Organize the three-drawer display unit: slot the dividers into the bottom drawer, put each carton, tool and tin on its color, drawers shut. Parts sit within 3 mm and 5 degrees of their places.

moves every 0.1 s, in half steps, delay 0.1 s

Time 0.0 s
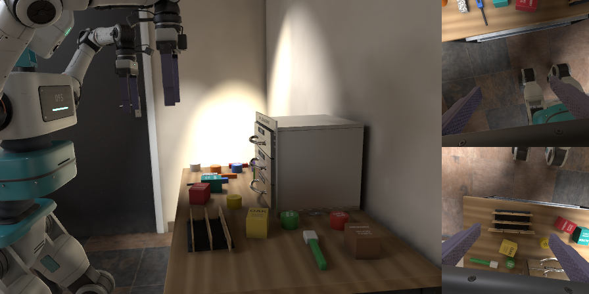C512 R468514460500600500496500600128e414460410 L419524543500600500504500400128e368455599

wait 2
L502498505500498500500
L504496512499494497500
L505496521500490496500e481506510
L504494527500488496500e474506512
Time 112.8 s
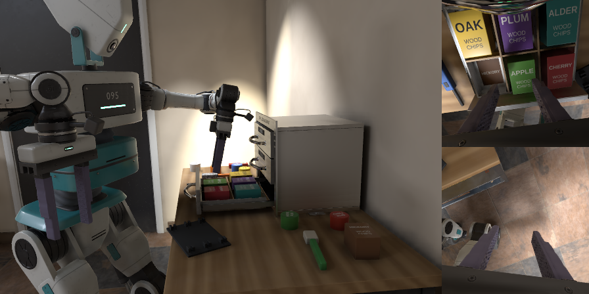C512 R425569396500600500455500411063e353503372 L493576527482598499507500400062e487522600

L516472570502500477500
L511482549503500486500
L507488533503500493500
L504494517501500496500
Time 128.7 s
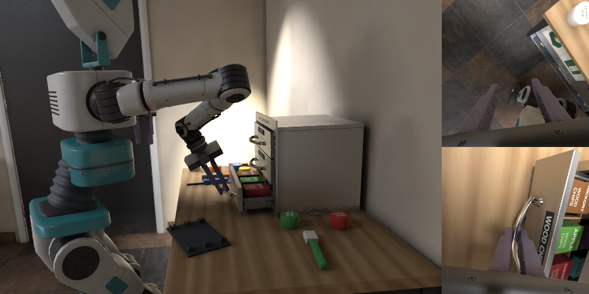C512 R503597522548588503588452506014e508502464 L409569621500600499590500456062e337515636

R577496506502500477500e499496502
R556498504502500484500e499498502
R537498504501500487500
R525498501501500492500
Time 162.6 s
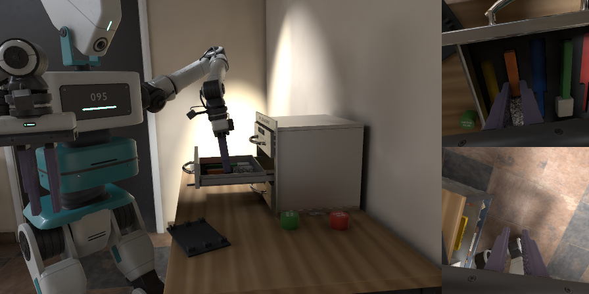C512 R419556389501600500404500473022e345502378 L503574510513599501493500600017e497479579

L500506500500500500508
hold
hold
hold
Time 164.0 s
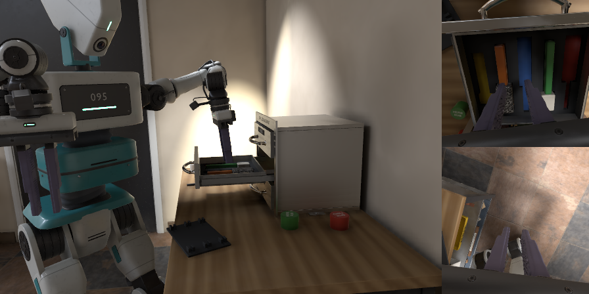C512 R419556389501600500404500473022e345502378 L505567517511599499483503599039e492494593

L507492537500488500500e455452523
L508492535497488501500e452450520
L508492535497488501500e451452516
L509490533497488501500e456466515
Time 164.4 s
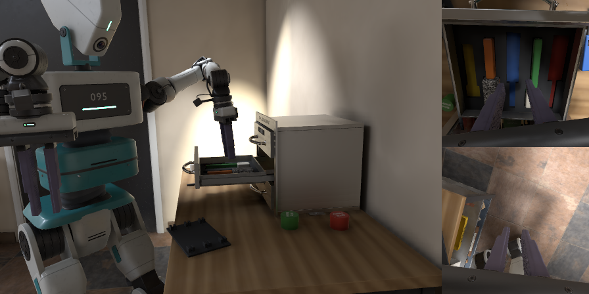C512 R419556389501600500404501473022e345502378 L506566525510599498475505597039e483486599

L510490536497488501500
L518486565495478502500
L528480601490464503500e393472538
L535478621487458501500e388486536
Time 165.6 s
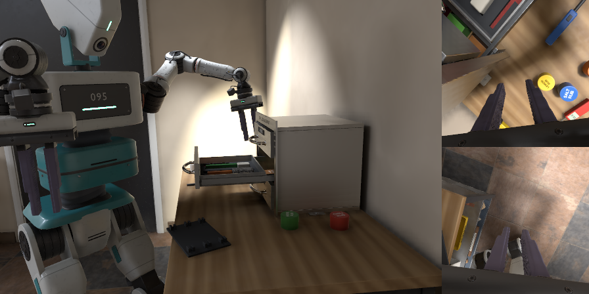C512 R419556389501600500404501473022e345502378 L533562582513598488416517551039e454479610

L602558569508460497500
L606564564510460495500
L607568560513460494500
L605570555512462492500
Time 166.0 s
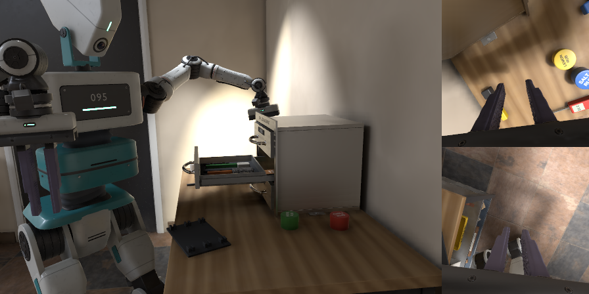C512 R419556389501600500404501473022e345502378 L555574598517598498404517524039e472486606

L602568552512464492500
L588562544512468492500
L572556536510474491500
L553540525507482492500
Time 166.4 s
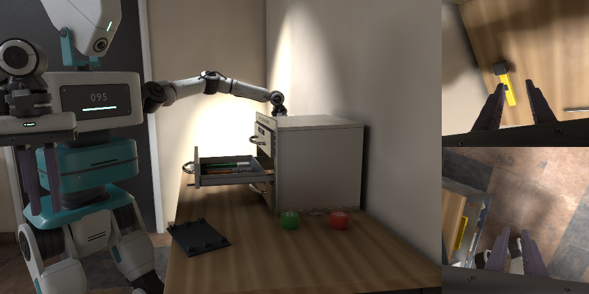C512 R419556389501600500404501473022e345502378 L576588610520597511402521499039e489504598

L535528514506488496500
L519516505503492497500
hold
hold
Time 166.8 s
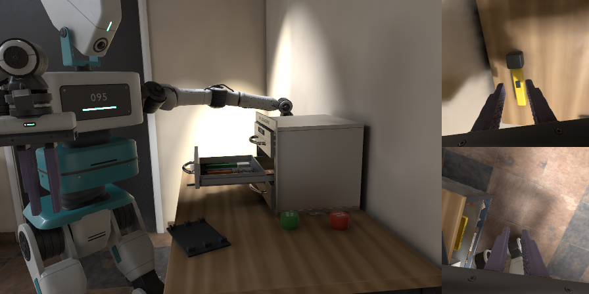C512 R419556389501600500404500473022e345502378 L584594614522596516403524490039e496516593

hold
L500518500
L498536499501500503500
L499540497
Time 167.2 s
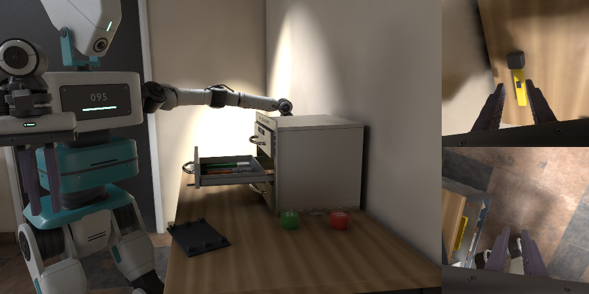C512 R419556389501600500404500473022e345502378 L584595614523596517404525490039e496517592

L501534498500500500471
L499520502
L500508500
hold
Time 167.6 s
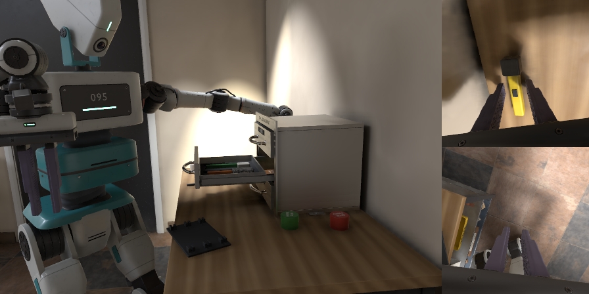C512 R419556389501600500404500473022e345502378 L584602614522596517403524490036e497520591

hold
hold
hold
L498486499500502500500
L493470497501508503500
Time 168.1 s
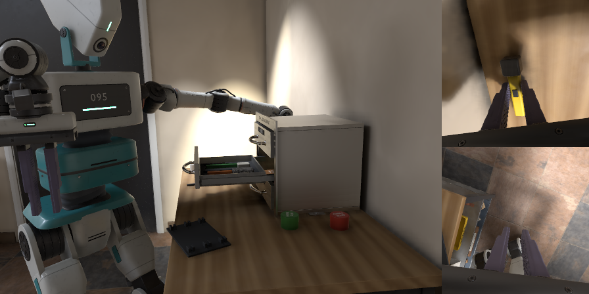C512 R419556389501600500404500473022e345502378 L584602613522596517403524490022e497521590

L471458493504528506500
L446454484508550512500
L421450476511570517500e448392540
L407448469512584520500
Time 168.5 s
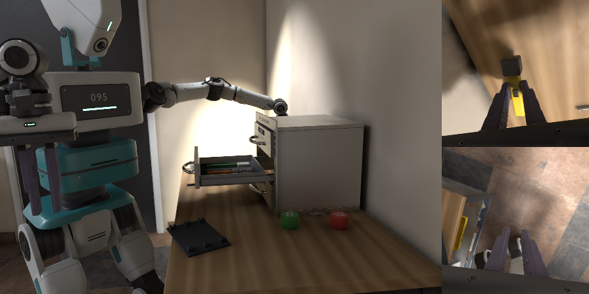C512 R419556389501600500404500473022e345502378 L576593611521596516403518517022e492508597

L399448468512590520500
L400448466511590521500
L405450463509590521500
L407452462510592519500e429450518
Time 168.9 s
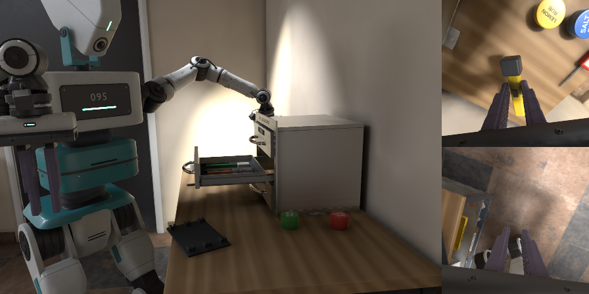C512 R419556389501600500404500473022e345502378 L555582604517598513433502575022e478486603

L409452459508594518500
L413454454508594518500
L417456449507592516500
L423458445507592516500
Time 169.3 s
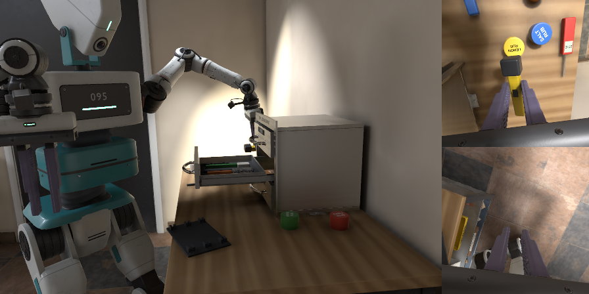C512 R419556389501600500404500473022e345502378 L536572595513599510497491599022e462476606

L427460438505594515500
L434466432503592514500e462502509
L444470429503588514500e477510510
L453474428502584511500
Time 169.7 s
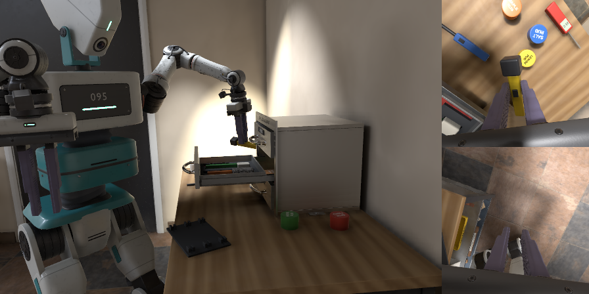C512 R419556389501600500404500473022e345502378 L521564581508599507561489579022e451473607

L460480420500584511500
L465484414499586513500
L468488404499588513500
L473492398498590512500
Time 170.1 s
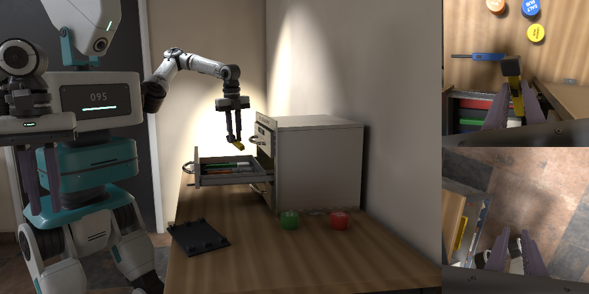C512 R419556389501600499404500473022e345502378 L512560564503600504597496526022e452476608

L480498391496592511500
L485500389496590511500
L490504393494584510500
L494506397492578510500
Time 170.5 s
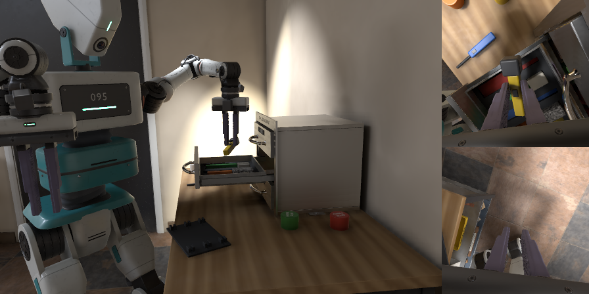C512 R419556389501600499404500473022e345502378 L507559540497600502591504459022e471484606

L497506407493570508500
L499508418493562506500
L500508423493556506500e582642414
L501510419493556508500e564600405
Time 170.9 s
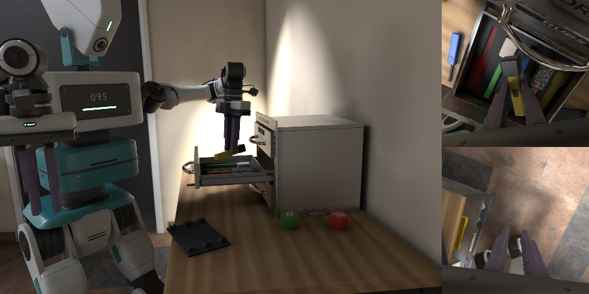C512 R419556389501600499404500473022e345502378 L507561521491600500559505419022e495511594

L503512409492564505500e554556403
L502522411492564505500e542524420
L505532431492550503500e526502450
L503538458493532502500e510494478
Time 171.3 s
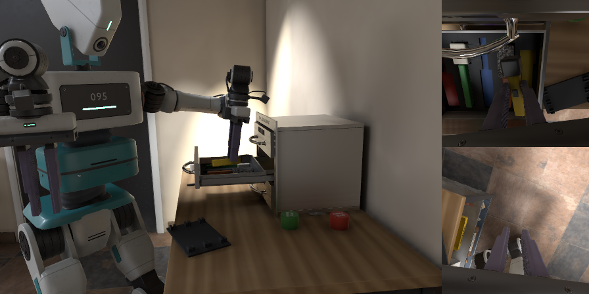C512 R419556389501600500404500473022e345502378 L507564503486599500517502401022e507526573

L501536481e500490504
L500526496497502501500e496496509
L500514500
hold
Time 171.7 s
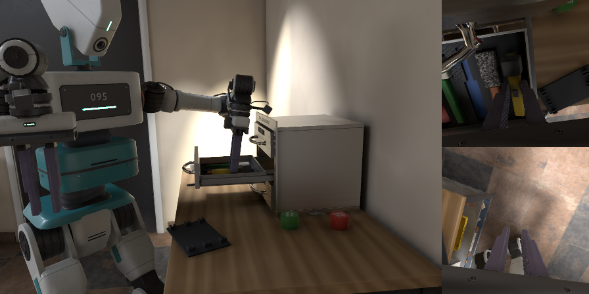C512 R419556389501600500404500473022e345502378 L507571499485599499507500400022e508525571

hold
hold
L500500500500502500500
L499504497
L499508497
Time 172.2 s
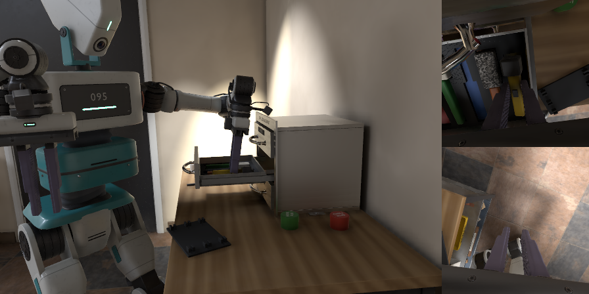C512 R419556389501600500404500473022e345502378 L507572499485599499506500400022e508525571

L498510499
L500510500
L500510500
L500510500501500498510
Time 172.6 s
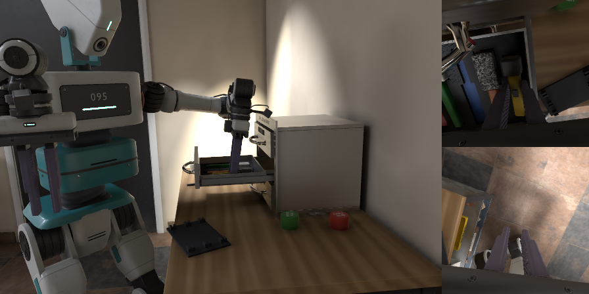C512 R419556389501600500404500473022e345502378 L507574499485599499506500400022e508526571

L500506500501500498503
L500502500
hold
hold
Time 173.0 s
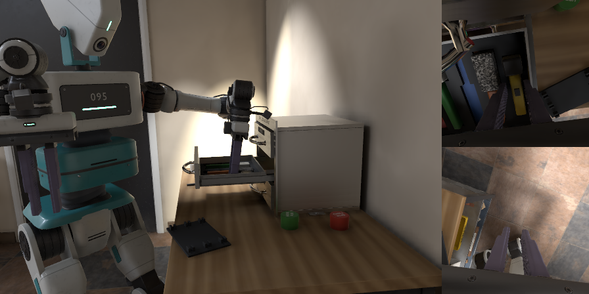C512 R419556389501600500404500473022e345502378 L507575499486599499506500400030e507526571

hold
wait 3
L502476501
L506454502
L503444508499500497500
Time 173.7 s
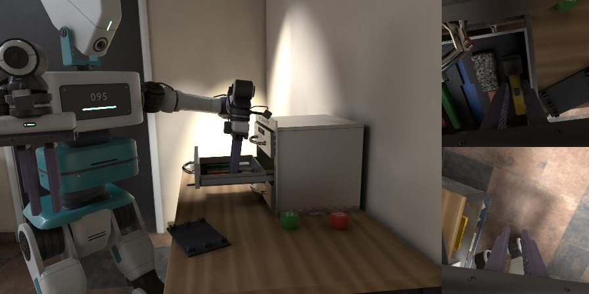C512 R419556389501600500404500473022e345502378 L507573499486599499506500400025e508526571

L495442518500500494500e500468511
L485446535501500487500e492460527
L476456545502500484500e486464537
L479470539501500485500e486476531
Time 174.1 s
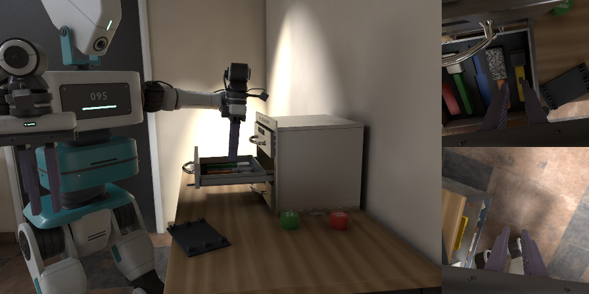C512 R419556389501600500404500473022e345502378 L506561503491600499506500400025e507520574

L486480527502500490500e491488518
Le496496509
L499498504
hold
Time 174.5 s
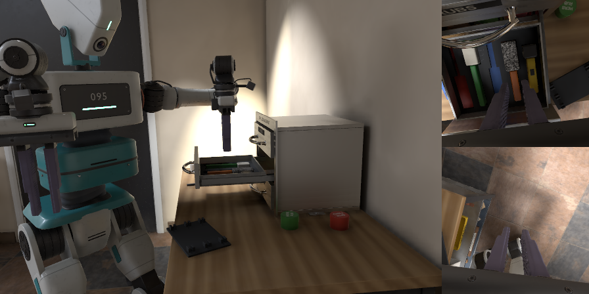C512 R419556389501600500404500473022e345502378 L503556509500600500506500400025e505516579

hold
B500500501
B500500507
B500500520
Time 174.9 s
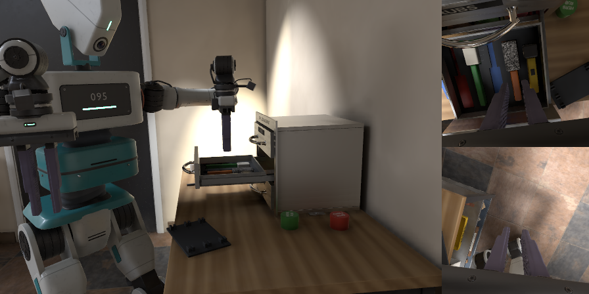C512 R419556389501600500404500472022e345502378 L503556509499600500506500400025e505516579

B500500534
R502500501 L501500503 B500500547
R502500501 B500500557
B500500566
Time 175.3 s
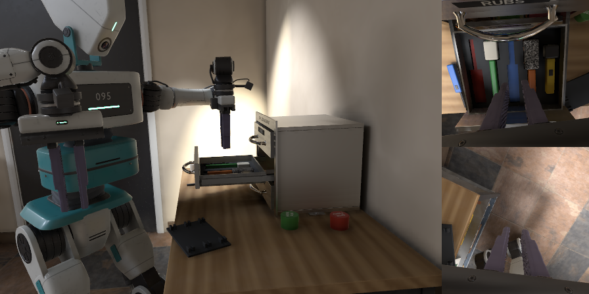C512 R432556393501600500408501462022e358502374 L502556523499600500518500402025e498516590

R501500503 B500500571
L499500502 B500500573
B500500572
B500500569
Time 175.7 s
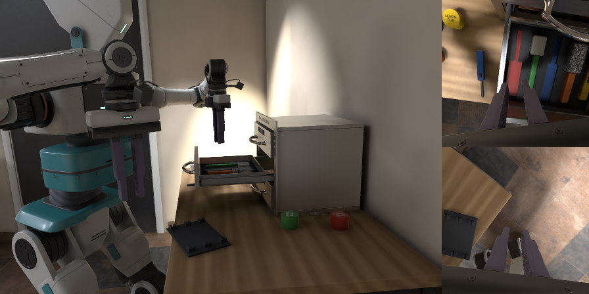C512 R456556406501600500418500443022e386502371 L496556547499600500538500408025e478516612

B500500563
B500500555
L501500498 B500500543
R499500497 B500500530
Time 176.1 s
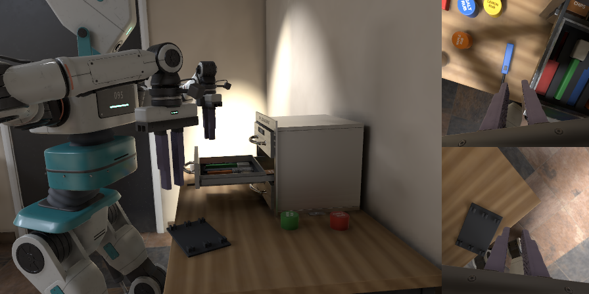C512 R473556420500600500430500429022e412502374 L487556567500600500554500416025e455516627

L501500498 B500500516
R499500497 L501500498
hold
hold
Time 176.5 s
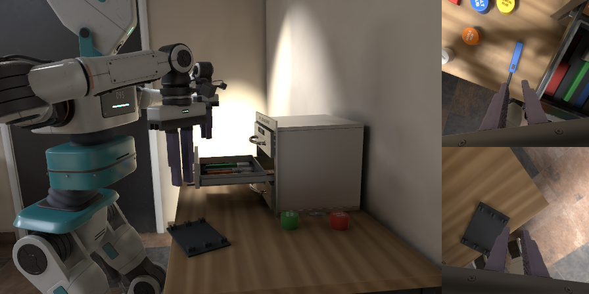C512 R476556424501600500433500426022e420502376 L484556570499600500558500419025e448516631

hold
hold
L510512519500492500540
L522526543500482500540
L534540567500470500540
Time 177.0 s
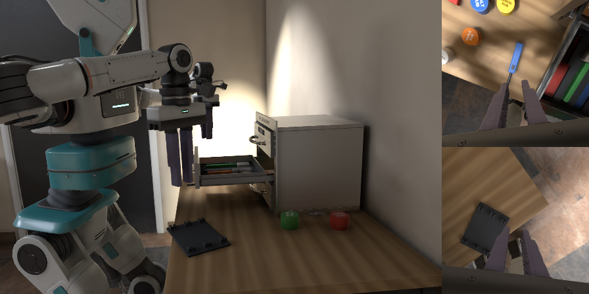C512 R476556423501600500433501426022e420502375 L485557572499600500560500420025e448516631

L545550584500462500540
L550556594500458500540
L552558599500456500540
L552560599501456498532
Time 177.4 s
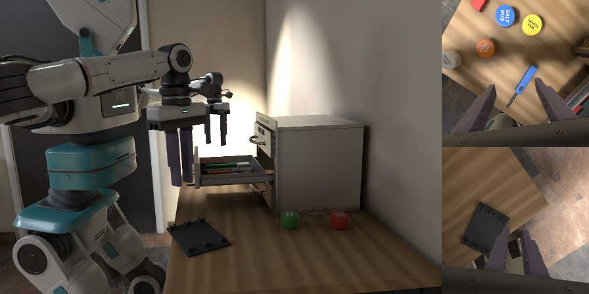C512 R476556424501600500433501426022e420502375 L494567589499600499579501438081e438514636

L552560599501456498500
L552558599501456498500
L553558597501456498500
L552558593501458498500
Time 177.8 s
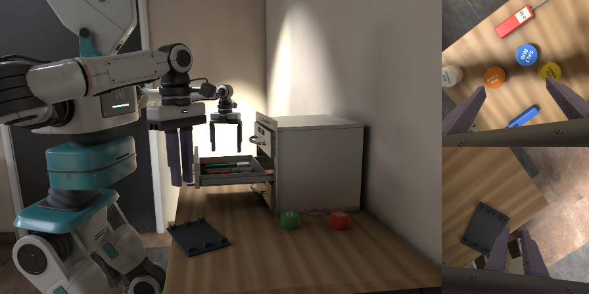C512 R476556424501600500433501426022e420502375 L505580610499600498595501468113e435514637

L550554588503460499500
L542546576503466499500
L533538560501474498500
L524526539501482498500
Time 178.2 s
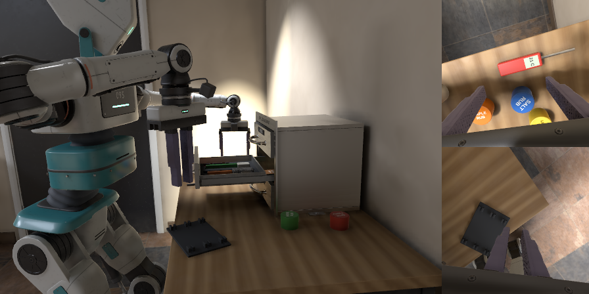C512 R476556424501600500433501426022e420502375 L516592629499600499600501496113e441519634

L517516524501488498500
L510506512
hold
L501500498502500501500
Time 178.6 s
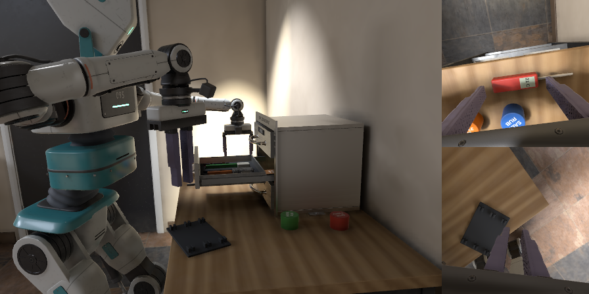C512 R476556424501600500433500426022e420502375 L519596636500600498600500506113e444522632

hold
L501500498500500500500
L500502500
L498514499
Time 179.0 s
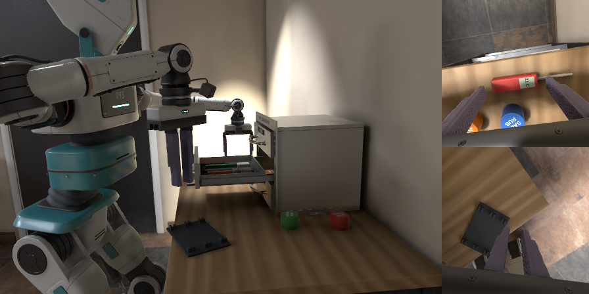C512 R476556424501600500433500426022e420502375 L519596636500600499600500506113e445522632

L498526499501500498500
L498528499
L498522499501500498471
L500514500
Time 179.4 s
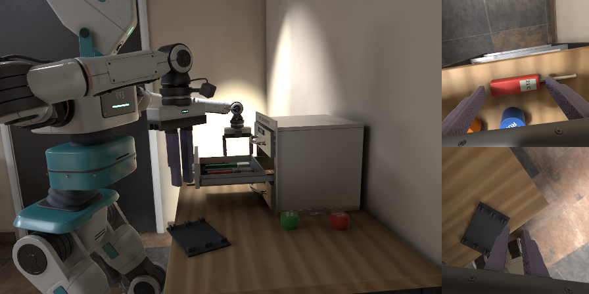C512 R476556424501600500433500426022e420502375 L519600636501600499600499506113e444522632

hold
hold
hold
hold
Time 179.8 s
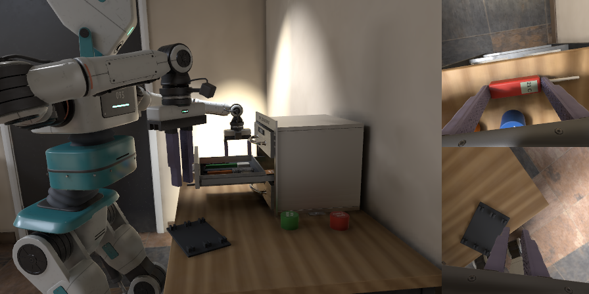C512 R476556424501600500433500426022e420502375 L519602636501600499600499506094e444523632

hold
hold
L499484497
L498468493
L492452476
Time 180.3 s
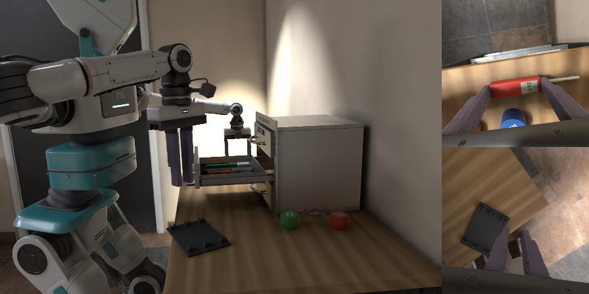C512 R476556424501600500433500426022e420502375 L519600635501600500600499506094e444522633

L483444455501498503500
L479440438
L477442427
L472442410
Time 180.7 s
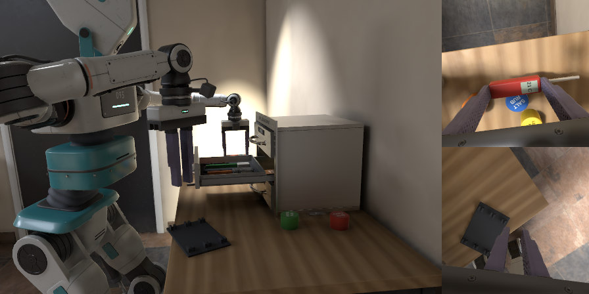C512 R476556424501600500433500426022e420502375 L515588625501600501600499507094e441519634

L470442394
L469442385
L468446383e525500490
L469450381e536504484
